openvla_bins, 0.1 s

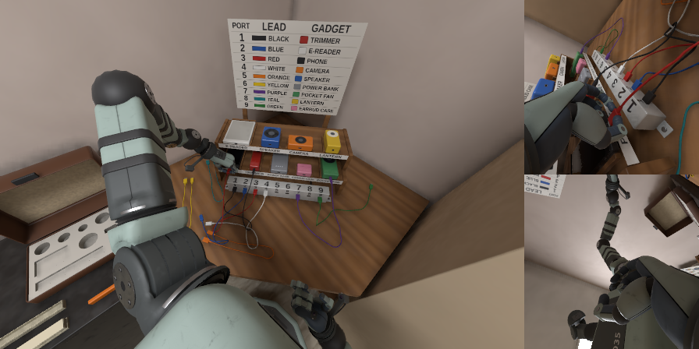R 110 246 383, 7 -72 -69, -88 -38 30, 14, tips 15 21 91, 14 58 92, 6 36 62, -9 34 55. L -133 -10 743, 7 51 86, -99 -8 13, 3, tips 16 -27 91, 17 -48 92, 6 -38 53, -8 -36 47. Base. Head 40 49. Camera 1463, 0 -65 -76

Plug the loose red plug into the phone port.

128 128 128 128 128 128 44 128 128 128 128 128 128 128 128 128 128 128 128 128 128 128 128 128 128 0 128 128 128 128 128 128 128 128 128 128 128 128 128 128 128 128 128
